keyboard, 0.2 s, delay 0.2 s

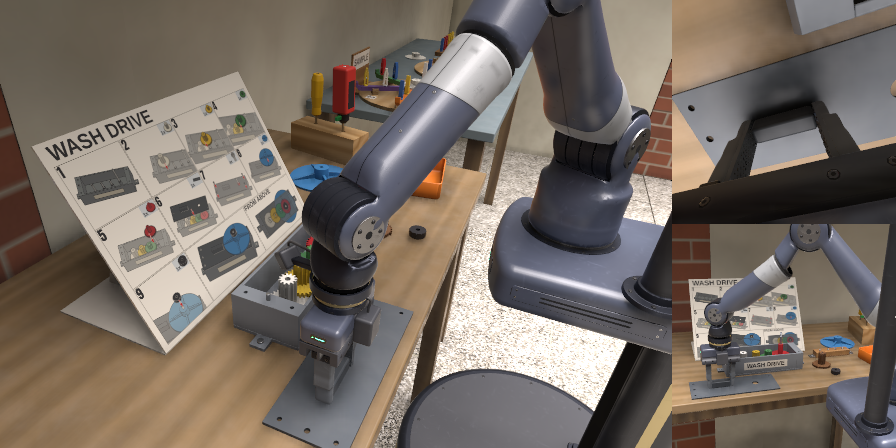R 20 473 432, 0 100 0, 41 0 91, 56. Base. Camera 493, 2 51 86, 100 -4 0

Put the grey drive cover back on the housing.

> a1 r13 s1 x10
